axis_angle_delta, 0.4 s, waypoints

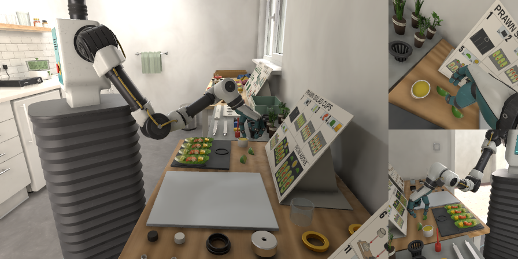R 533 -383 77, 0 0 -100, 76 -65 0, 32, tips 15 23 125, 24 70 125, 6 70 125, -10 40 66, -21 39 60. Base. Camera -183 -1080 434, 51 80 -32, 84 -54 -2

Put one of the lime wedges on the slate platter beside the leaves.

position: 0.0 -0.6 -0.2; rotation: 0.22 0.14 -0.97 0.5; thumb: 0.0 0.0 0.0; index: 0.0 0.0 0.0; middle: 0.0 0.0 0.0; ring: 0.0 0.0 0.0; little: 0.1 0.0 0.0
